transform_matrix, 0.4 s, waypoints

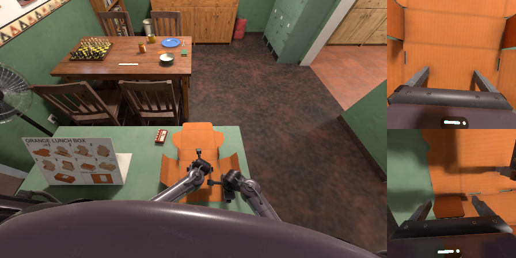R 305 -129 34, 0 0 -100, 99 15 0, 100. L 403 12 17, 26 4 -97, 15 -99 0, 110. Base. Camera 120 10 851, 56 7 -82, 13 -99 0
right matrix: -0.151 0.988 0.005 0.305 0.988 0.151 -0.003 -0.129 -0.004 0.004 -1.000 0.034; gripper: 0.100
left matrix: 0.956 0.146 0.256 0.403 0.141 -0.989 0.038 0.012 0.259 0.000 -0.966 0.017; gripper: 0.110
base: 0.000 0.000 0.000

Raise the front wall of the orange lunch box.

right matrix: -0.151 0.988 0.003 0.334 0.988 0.151 -0.003 -0.126 -0.003 0.002 -1.000 0.064
left matrix: 0.956 0.146 0.254 0.403 0.142 -0.989 0.036 0.012 0.257 0.001 -0.967 0.008
